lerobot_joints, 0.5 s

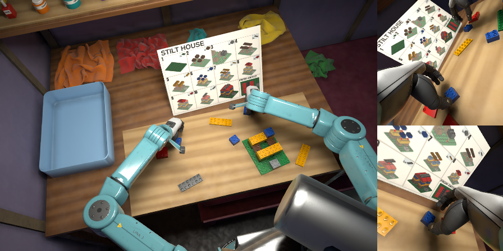R joints 89 12 -81 68 39 -82 78, 675 -87 850, 0 -1 -100, 93 -36 0, 47, tips 15 16 125, 24 78 126, 6 78 125. L joints 93 53 -91 96 71 -47 21, 601 233 851, 0 0 -100, -88 47 0, 47, tips 15 -16 124, 24 -78 125, 7 -77 125. Torso joints 218. Base. Camera 114 217 1851, 46 -4 -89, -20 -98 -7
{"right_j1.pos": 88.6, "right_j2.pos": 11.8, "right_j3.pos": -81.2, "right_j4.pos": 67.5, "right_j5.pos": 39.5, "right_j6.pos": -81.9, "right_j7.pos": 78.0, "right_grip.pos": 49, "right_thumb_x.pos": 15.3, "right_thumb_y.pos": 15.5, "right_thumb_z.pos": 124.6, "right_index_x.pos": 24.0, "right_index_y.pos": 77.7, "right_index_z.pos": 125.8, "right_middle_x.pos": 6.3, "right_middle_y.pos": 77.9, "right_middle_z.pos": 125.3, "left_j1.pos": 93.4, "left_j2.pos": 53.1, "left_j3.pos": -91.2, "left_j4.pos": 96.1, "left_j5.pos": 71.3, "left_j6.pos": -47.2, "left_j7.pos": 21.2, "left_grip.pos": 49, "left_thumb_x.pos": 15.2, "left_thumb_y.pos": -15.9, "left_thumb_z.pos": 124.2, "left_index_x.pos": 23.7, "left_index_y.pos": -77.6, "left_index_z.pos": 125.0, "left_middle_x.pos": 6.7, "left_middle_y.pos": -77.4, "left_middle_z.pos": 125.3, "t1.pos": 218.2, "forward.pos": 0.0, "left.pos": 0.0, "turn_left.pos": 0.0}

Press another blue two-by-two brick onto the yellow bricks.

{"right_j1.pos": 88.0, "right_j2.pos": 11.2, "right_j3.pos": -81.4, "right_j4.pos": 66.6, "right_j5.pos": 38.9, "right_j6.pos": -81.9, "right_j7.pos": 78.9, "right_grip.pos": 50, "right_thumb_x.pos": 15.4, "right_thumb_y.pos": 15.5, "right_thumb_z.pos": 124.7, "right_index_x.pos": 23.8, "right_index_y.pos": 77.2, "right_index_z.pos": 125.6, "right_middle_x.pos": 6.1, "right_middle_y.pos": 77.5, "right_middle_z.pos": 125.1, "left_j1.pos": 93.8, "left_j2.pos": 53.2, "left_j3.pos": -91.8, "left_j4.pos": 96.0, "left_j5.pos": 71.3, "left_j6.pos": -46.9, "left_j7.pos": 21.7, "left_grip.pos": 49, "left_thumb_x.pos": 15.2, "left_thumb_y.pos": -16.0, "left_thumb_z.pos": 124.2, "left_index_x.pos": 23.7, "left_index_y.pos": -77.7, "left_index_z.pos": 125.0, "left_middle_x.pos": 6.6, "left_middle_y.pos": -77.4, "left_middle_z.pos": 125.2, "t1.pos": 218.3, "forward.pos": 0.0, "left.pos": -0.1, "turn_left.pos": 0.0}
